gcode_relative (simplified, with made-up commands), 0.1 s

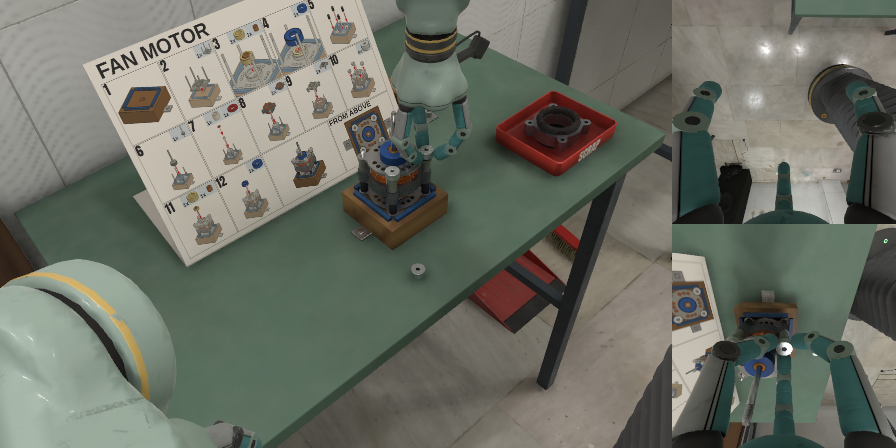R 532 -284 125, 0 0 -100, -51 86 0, 19, tips 0 -17 146, 16 9 146, -15 9 146. L 539 290 231, 0 0 -100, 0 -100 0, 142, tips 0 82 147, 71 -41 147, -71 -41 147. Base. Camera 377 362 676, 29 -63 -72, -93 -35 -7

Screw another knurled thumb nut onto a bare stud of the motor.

T1 G91 G1 X0.1 Y0.2 Z0.6 A-0.2 B-0.4 C12.9 S18.5
